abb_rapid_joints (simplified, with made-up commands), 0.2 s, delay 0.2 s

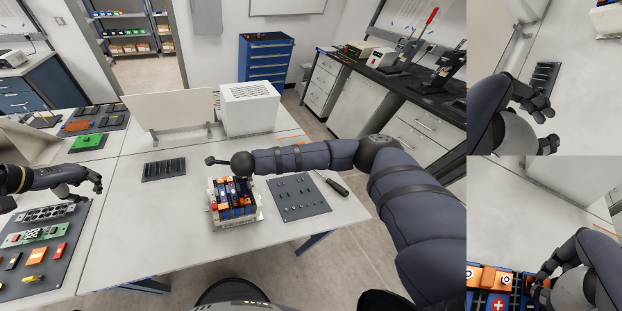R joints 77 25 -101 107 37 -85 102, 521 -54 130, 1 -1 -100, 98 -20 1, 0, tips 15 36 124, 16 56 125, 6 45 63, -10 43 56, -22 42 51. L joints 110 104 -112 121 97 -56 -21, 392 400 243, -1 0 -100, -82 57 0, 19, tips 15 -30 124, 24 -64 125, 7 -64 125, -10 -40 66, -22 -39 60. Torso joints 865. Base. Camera 129 -4 675, 67 -4 -74, -5 -100 0
T_ROB_R: MoveAbsJ [77.3,24.8,-101.1,107.0,36.5,-84.7,102.3], v10, fine, tool0;
T_ROB_R: g_MoveTo 0.0;
T_ROB_R: Set_thumb [15.3,35.8,124.0];
T_ROB_R: Set_index [16.3,55.7,125.5];
T_ROB_R: Set_middle [6.5,45.4,62.9];
T_ROB_R: Set_ring [-10.5,42.5,55.7];
T_ROB_R: Set_little [-21.9,41.8,50.8];
T_ROB_L: MoveAbsJ [110.2,103.8,-112.0,121.0,97.1,-55.6,-20.6], v10, fine, tool0;
T_ROB_L: g_MoveTo 18.9;
T_ROB_L: Set_thumb [15.1,-29.8,124.1];
T_ROB_L: Set_index [23.7,-63.7,125.5];
T_ROB_L: Set_middle [6.7,-63.7,125.0];
T_ROB_L: Set_ring [-10.3,-40.2,65.7];
T_ROB_L: Set_little [-21.7,-38.6,59.8];
Set_torso [865.3];
Set_base [0.0,0.0,0.0];

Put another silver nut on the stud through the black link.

T_ROB_R: MoveAbsJ [76.8,24.2,-101.1,106.3,36.3,-85.3,103.0], v20, fine, tool0;
T_ROB_R: Set_thumb [16.9,47.0,120.4];
T_ROB_R: Set_index [17.8,44.5,121.7];
T_ROB_R: Set_middle [6.4,45.4,62.7];
T_ROB_R: Set_ring [-10.7,42.8,55.4];
T_ROB_R: Set_little [-21.5,41.8,50.8];
T_ROB_L: g_MoveTo 19.2;
T_ROB_L: Set_thumb [15.3,-29.8,124.1];
T_ROB_L: Set_index [23.8,-63.7,124.9];
T_ROB_L: Set_middle [6.6,-62.9,125.0];
T_ROB_L: Set_ring [-10.3,-40.1,65.6];
T_ROB_L: Set_little [-21.4,-38.6,59.9];
Set_base [0.1,0.0,0.0];
